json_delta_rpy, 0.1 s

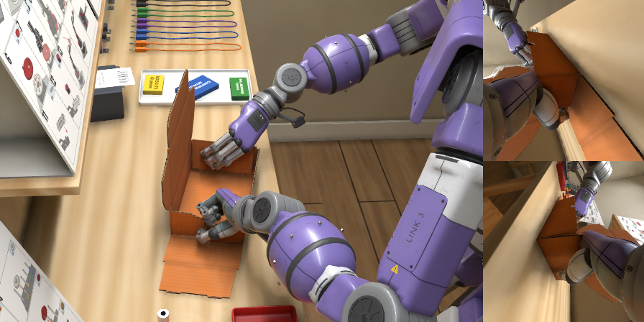R 488 -103 27, 72 22 -66, -11 97 20, 15, tips 14 36 122, 21 66 125, 4 66 125, -13 64 122. L 463 103 16, 76 21 -61, -19 98 9, 0, tips 18 -40 106, 19 -54 107, 7 -45 63, -10 -43 56. Base. Camera 176 978 909, 18 -76 -62, -97 -26 4

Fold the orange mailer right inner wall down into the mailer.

{"right": {"position": {"x": 0.0, "y": -0.3, "z": -2.2}, "rotation": {"roll": -1.8, "pitch": -0.3, "yaw": 0.3}, "grip": 0.01, "thumb": {"thumb_x": 0.0, "thumb_y": -0.7, "thumb_z": 0.9}, "ring": {"ring_x": -0.1, "ring_y": -1.0, "ring_z": 0.1}}}
